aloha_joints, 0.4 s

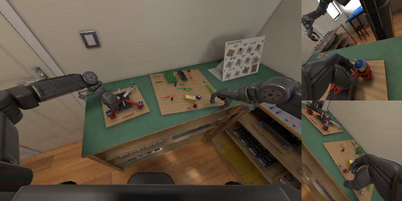R joints 120 92 -121 125 86 -52 5, 431 -323 172, 0 0 -100, 87 50 0, 27, tips 13 19 105, 20 59 105, 5 59 105, -8 34 55, -18 32 50. L joints 87 52 -106 85 129 -71 -93, 476 226 71, -3 0 -100, 40 92 -1, 14, tips 13 -27 104, 20 -53 105, 5 -53 104, -8 -36 47, -18 -35 43. Torso joints 757. Base. Head 0 50. Camera 131 -1 563, 64 0 -77, 0 -100 0
[1.517, 0.913, -1.843, 1.479, 2.258, -1.241, -1.631, 0.17, 0.013, -0.027, 0.104, 0.020, -0.053, 0.105, 0.005, -0.053, 0.104, -0.008, -0.036, 0.047, -0.018, -0.035, 0.043, 2.092, 1.602, -2.109, 2.179, 1.501, -0.916, 0.079, 0.34, 0.013, 0.019, 0.105, 0.020, 0.059, 0.105, 0.005, 0.059, 0.105, -0.008, 0.034, 0.055, -0.018, 0.032, 0.050, 0.757, 0.000, 0.000, 0.000, 0.002, 0.871]

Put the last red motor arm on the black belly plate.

[1.504, 0.917, -1.838, 1.483, 2.248, -1.221, -1.624, 0.00, 0.013, -0.038, 0.101, 0.019, -0.049, 0.103, 0.005, -0.047, 0.102, -0.008, -0.036, 0.047, -0.018, -0.035, 0.043, 2.092, 1.600, -2.110, 2.178, 1.502, -0.915, 0.079, 0.33, 0.013, 0.019, 0.105, 0.020, 0.059, 0.105, 0.005, 0.059, 0.106, -0.008, 0.034, 0.055, -0.018, 0.032, 0.050, 0.757, 0.000, 0.000, 0.000, 0.001, 0.871]
